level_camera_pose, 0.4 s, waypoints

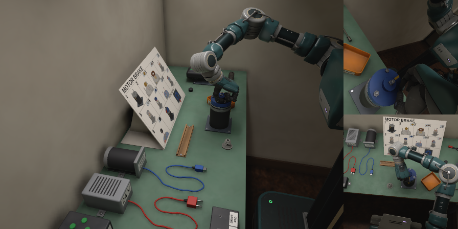R 194 541 801, -1 100 0, 98 1 18, 2, tips 17 33 106, 19 58 108, 6 43 70, -10 41 62, -22 40 57. Base. Camera 682, -2 59 80, 100 4 0
R549635450499600500598501518002t500500500i500500500m500500500r500500500l500500500 B500500500

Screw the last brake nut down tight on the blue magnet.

R549635451500600501560500580000t500505500i500495500m500501504r500499504l501499503
